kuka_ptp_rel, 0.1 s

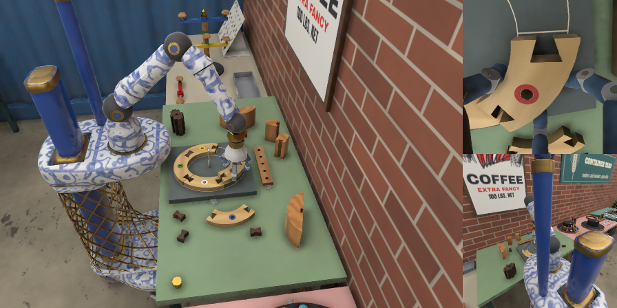R joints -2 42 -26 107 29 39 3, 486 -143 63, -1 1 -100, 71 -71 -1, 60, tips 0 -46 147, 29 19 145, -29 17 145. Torso joints 584. Base. Camera 355 -1145 1068, 8 74 -67, 99 -13 -2

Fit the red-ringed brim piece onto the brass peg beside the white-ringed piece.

PTP_REL {A1 0.10, A2 0.11, A3 0.18, A4 0.27, A5 0.14, A6 -0.39, A7 -0.16}
GRIP(44.9)
